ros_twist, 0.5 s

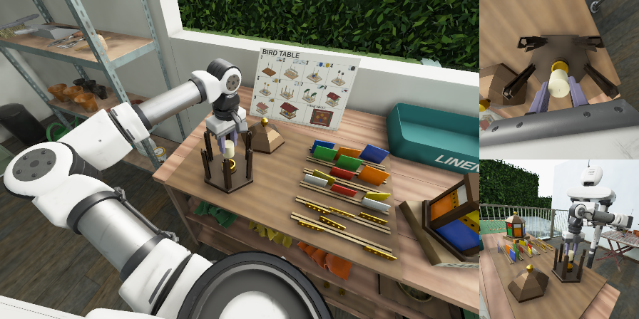R 669 130 146, 0 0 -100, -81 59 0, 36. Base. Camera 247 14 576, 65 12 -75, 18 -98 0

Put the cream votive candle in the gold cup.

twist: {linear: {x: -0.002, y: 0.003, z: -0.063}, angular: {x: 0.00, y: 0.00, z: 0.00}}
gripper: {position: 0.027}
cmd_vel: {linear: {x: 0.000, y: 0.000}, angular: {z: 0.000}}
